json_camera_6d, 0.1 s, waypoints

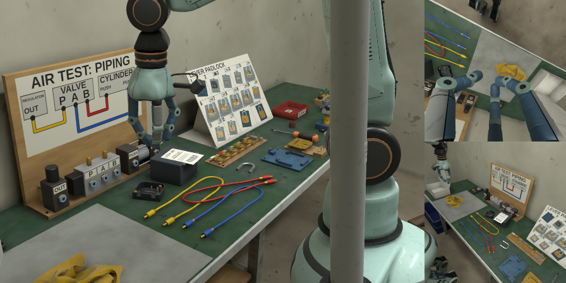R -117 -5 889, -2 92 39, -65 28 -71, 18, tips 0 -34 147, 8 4 147, -7 4 147. Base. Camera 676, 2 -92 -40
{"arm": {"position": [-0.117, -0.005, 0.889], "rotation": [0.758, 0.268, -0.594, -0.652, 0.279, -0.705], "gripper": 0.018, "thumb": [0.000, -0.034, 0.147], "index": [0.008, 0.004, 0.147], "middle": [-0.007, 0.004, 0.147]}, "base": [0.000, 0.000, 0.000]}

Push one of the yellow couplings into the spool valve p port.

{"arm": {"position": [-0.126, 0.014, 0.935], "rotation": [0.572, 0.322, -0.754, -0.819, 0.186, -0.542], "gripper": 0.017, "thumb": [0.000, -0.034, 0.147], "index": [0.007, 0.004, 0.147], "middle": [-0.007, 0.004, 0.147]}, "base": [0.000, 0.000, 0.000]}
